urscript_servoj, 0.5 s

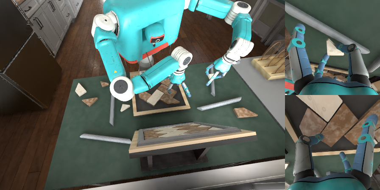R joints 61 30 -57 111 -111 105 164, 378 -87 55, 0 0 -100, -17 99 0, 63, tips 0 -38 123, 92 0 112, 0 38 123, -96 0 109. L joints 74 43 -71 89 -84 88 80, 452 155 57, -23 -8 -97, 91 34 -24, 29, tips 0 21 124, 82 0 118, 0 -22 125, -83 0 118. Torso joints 405. Base. Camera 658 -485 629, -50 32 -81, 60 80 -5
servoj([1.0707, 0.5255, -0.9954, 1.9373, -1.9379, 1.8276, 2.8654]) # right
rq_move(127) # right
set_thumb([0.000, -0.038, 0.123]) # right
set_index([0.092, 0.000, 0.112]) # right
set_middle([0.000, 0.038, 0.123]) # right
set_ring([-0.096, 0.000, 0.109]) # right
servoj([1.2939, 0.7503, -1.2334, 1.5526, -1.4715, 1.5438, 1.3893]) # left
rq_move(195) # left
set_thumb([0.000, 0.021, 0.124]) # left
set_index([0.082, 0.000, 0.118]) # left
set_middle([0.000, -0.022, 0.125]) # left
set_ring([-0.083, 0.000, 0.118]) # left
set_torso([0.405])
set_base([0.000, 0.000, 0.0000])

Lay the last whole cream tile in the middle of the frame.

servoj([1.0705, 0.5270, -0.9947, 1.9373, -1.9371, 1.8276, 2.8639]) # right
rq_move(126) # right
set_index([0.095, 0.000, 0.109]) # right
servoj([1.2942, 0.7494, -1.2335, 1.5518, -1.4714, 1.5441, 1.3892]) # left
rq_move(225) # left
set_thumb([0.000, 0.013, 0.121]) # left
set_middle([0.000, -0.011, 0.121]) # left
set_ring([-0.083, 0.000, 0.119]) # left
set_base([-0.003, 0.004, -0.0672])
